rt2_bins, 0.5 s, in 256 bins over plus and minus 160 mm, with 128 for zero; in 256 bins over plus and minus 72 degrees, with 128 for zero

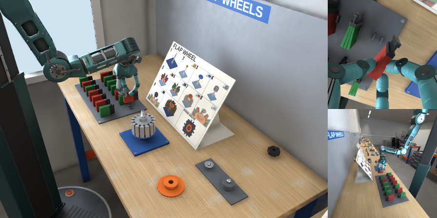R 276 312 100, 0 1 -100, 74 -68 -1, 15, tips 0 -19 153, 12 7 150, -12 7 151. Base. Camera 833 -650 765, -31 77 -56, 93 37 0

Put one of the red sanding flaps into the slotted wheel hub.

0 153 90 162 130 129 67 255 128 128 128 129 127 129 127 126 129 128 128 128
